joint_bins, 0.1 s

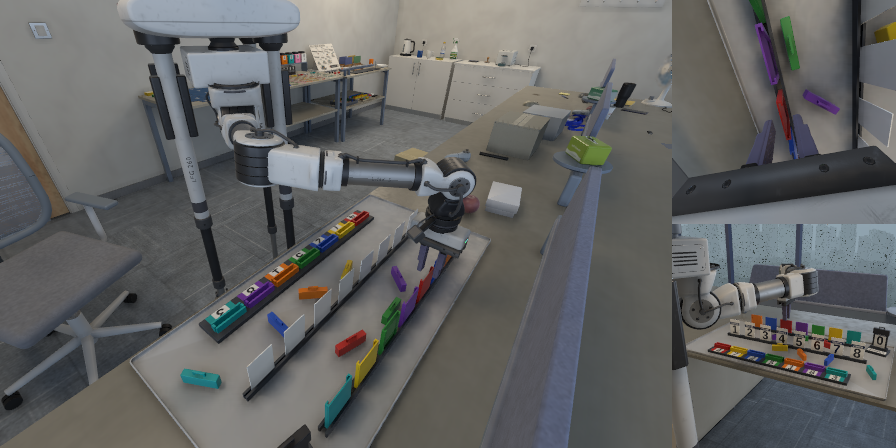R joints 12 95 -95 76 96 -87 -51, 790 264 96, 0 -1 -100, -91 -42 0, 26. Torso joints 577. Base. Camera 1147 -172 567, -73 39 -56, 46 89 2

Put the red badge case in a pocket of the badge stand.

128 126 127 128 126 129 128 61 128 128 128 128
